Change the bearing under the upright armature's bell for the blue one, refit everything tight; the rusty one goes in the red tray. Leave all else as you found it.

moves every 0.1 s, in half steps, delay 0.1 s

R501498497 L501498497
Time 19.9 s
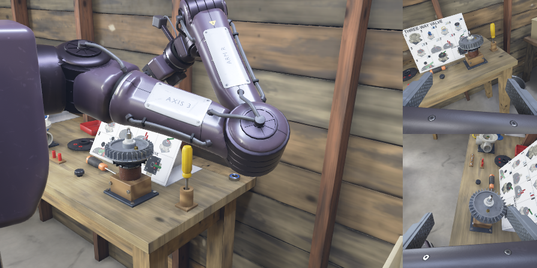C520 R465553474439563548552487584110e519551379 L348569449581530550543527414110e285565341

R501494497 L501494497
R499482498e501484502 L499482498e500484500
R499466498e500466500 L499466498e500466500
R500454496e501456502 L498454496e500456500
R500446496e502454506 L500448496e499456503
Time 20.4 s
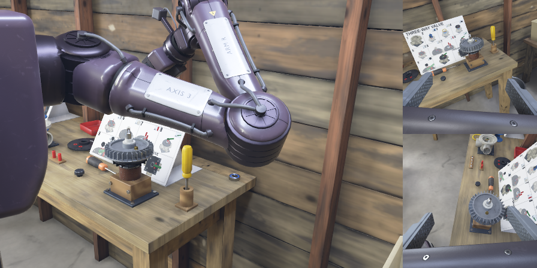C520 R465547474439563548552487584110e519544380 L348562450581530550543527414110e285559341

R501448497e502454506 L501450497e499458503
R499458498e501458502 L499456498e501460502
R499460498e500458500 L499458498e501460502
R499458498e500458500 L501458497e500458500
R500458496e500458500 L501460497e500458500
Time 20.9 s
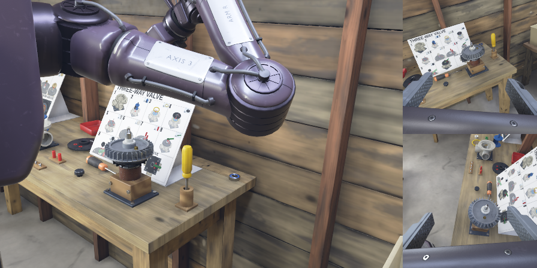C520 R465534474439563548552487584110e520532380 L348549450581530550543527414110e285547341

R500464496e498462496 L498466496e502460499
R501476497e498470494 L498478496e501468497
L501490497
hold
hold
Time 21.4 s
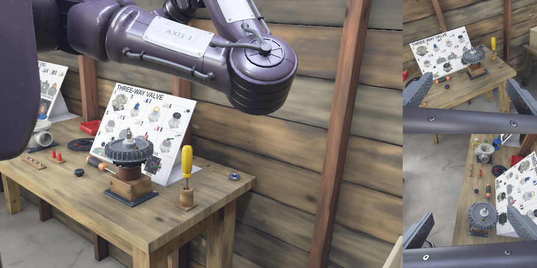C520 R465529474439563548552487584110e519526379 L348544449581530550543527414110e285541341

hold
hold
B500500499
B502502493
B506504484
B509505475
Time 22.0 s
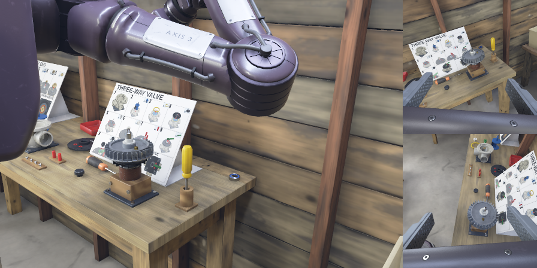C520 R467529473440563549554487583110e519526377 L349544451582530548541527413110e283541344

B512507466
B515509457
B518511449
R498498496 B520512443
B522513437
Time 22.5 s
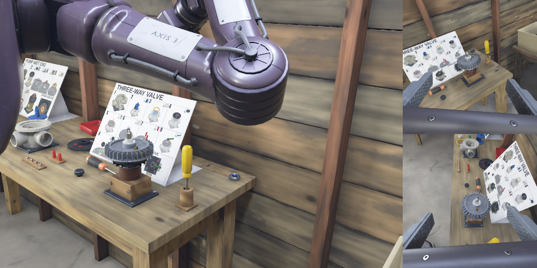C520 R477529467449563559568487572110e512526364 L357544466589530534526527407110e274541372

B524514431
B525514427
B526515424
B527516421
B528516420
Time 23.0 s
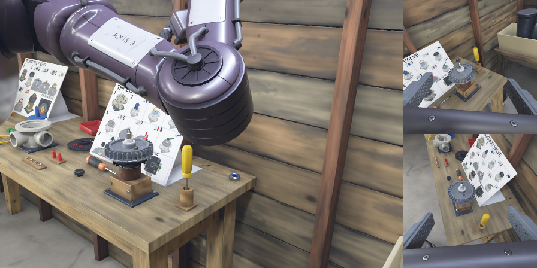C520 R491529453468563571585487551110e495526344 L376544486595530507499527404110e269541418

B528515420
B528515422
B527515424
B526515427
B524514431
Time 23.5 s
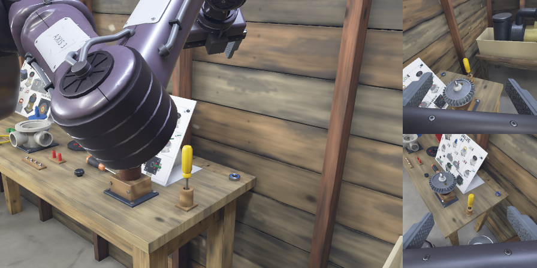C520 R501529435490563577596487523110e473526330 L400544500593530479470527408110e279541467

B522513437
B519512443
B517510450
B515508458
B512507466
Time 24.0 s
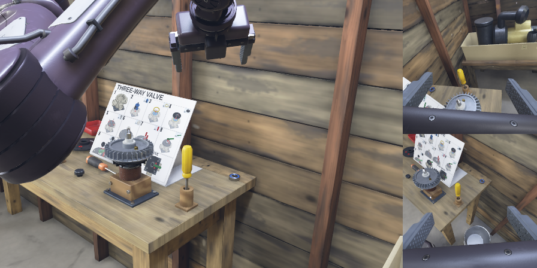C520 R505529421506563577599487503110e455526324 L420544506586530460452527417110e294541499

B508506475
B505504484
hold
hold
hold
